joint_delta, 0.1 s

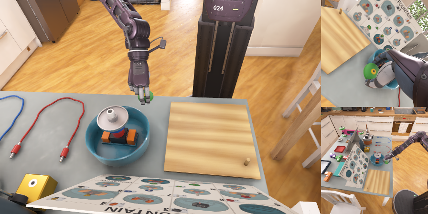R joints 107 58 -122 114 58 -42 52, 511 -192 954, 3 -1 -100, 94 34 2, 45, tips 12 11 104, 20 68 105, 5 69 105, -8 33 50, -18 33 45. Torso joints 673. Base. Camera 922 28 1433, -60 -25 -76, -32 95 -6

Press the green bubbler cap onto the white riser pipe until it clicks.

R538492518447549506425485t501519497i499491499m500490498r500500499l500500499 B500500500
